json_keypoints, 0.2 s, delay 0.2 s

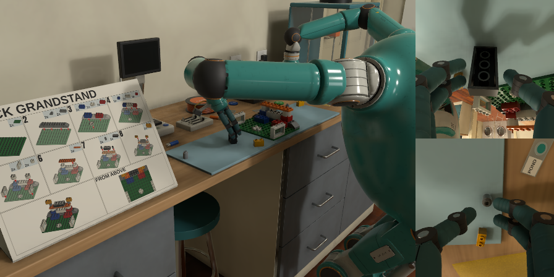R 521 -216 71, 0 0 -100, 100 1 0, 20, tips 0 -19 146, 12 18 147, -12 18 147. L 450 223 53, -27 -38 -88, 84 -54 -2, 45, tips 0 32 146, 12 -31 147, -12 -31 147. Base. Camera -319 1129 494, 65 -67 -37, -72 -70 0
{"right": {"points": [521.6, -215.6, 190.8, 500.9, -215.8, 70.9, 541.1, -215.5, 70.7], "thumb": [0.0, -19.1, 145.5], "index": [11.5, 18.2, 146.9], "middle": [-11.5, 18.0, 146.5]}, "left": {"points": [482.1, 269.0, 159.2, 477.7, 205.1, 52.5, 422.6, 240.5, 53.7], "thumb": [0.0, 31.9, 145.6], "index": [11.5, -30.5, 146.9], "middle": [-11.5, -30.8, 146.6]}, "base": [0.0, 0.0, 0.000]}

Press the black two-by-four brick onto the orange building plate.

{"right": {"points": [521.6, -215.5, 190.7, 500.8, -215.6, 70.8, 541.3, -215.4, 70.6], "thumb": [0.0, -18.7, 145.6], "index": [11.5, 18.5, 147.0], "middle": [-11.5, 18.1, 147.0]}, "left": {"points": [444.7, 209.8, 172.9, 476.1, 203.7, 52.8, 420.3, 237.4, 54.2], "thumb": [0.0, 32.0, 145.6], "index": [11.5, -31.1, 146.8], "middle": [-11.5, -31.0, 146.5]}, "base": [-0.1, 0.1, 0.000]}
